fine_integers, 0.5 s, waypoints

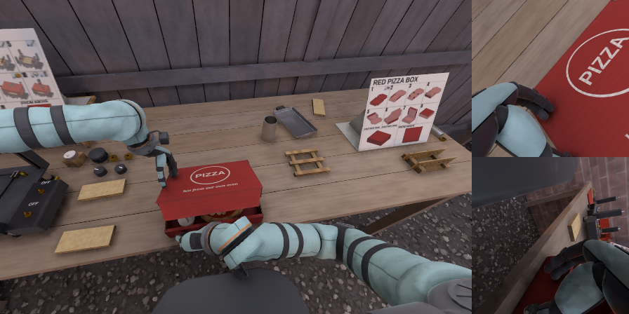R 283 67 40, 47 2 -88, -4 100 0, 45, tips 13 10 104, 18 68 105, 4 68 106. L 426 134 123, -58 -10 -81, -81 15 57, 59, tips 13 -3 104, 18 -76 105, 4 -73 105. Base. Head -8 44. Camera 133 -10 553, 63 -10 -77, -14 -99 2
28336,6714,4038,-470,26537,117,4492,1294,1047,10446,1754,6783,10544,361,6813,10551,42574,13382,12325,17088,-19157,-4424,5939,1254,-272,10446,1782,-7597,10496,352,-7345,10527,0,0,0,-1384,7688

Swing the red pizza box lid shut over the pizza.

28446,6705,4011,-436,26535,111,4451,1302,1058,10448,1749,6756,10532,342,6839,10523,42888,11755,11626,18828,-19269,-4236,6150,1257,-272,10446,1781,-7611,10490,351,-7761,10530,3,-1,1,-1379,7689
